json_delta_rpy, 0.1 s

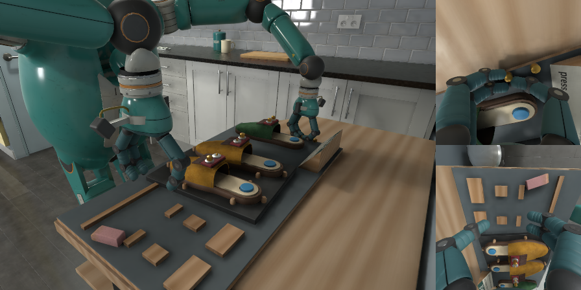R 463 -233 944, 1 1 -100, -100 -3 -1, 60, tips 0 -39 138, 12 38 139, -12 38 139. L 513 362 811, -1 -1 -100, 90 -43 0, 4, tips 0 12 129, 12 -11 131, -12 -6 130. Base. Camera 778 -489 1192, -53 73 -43, 81 58 0

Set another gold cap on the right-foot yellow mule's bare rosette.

{"right": {"grip": 0.48}, "left": {"position": {"x": 0.0, "y": 0.0, "z": 2.6}, "grip": 0.00}}
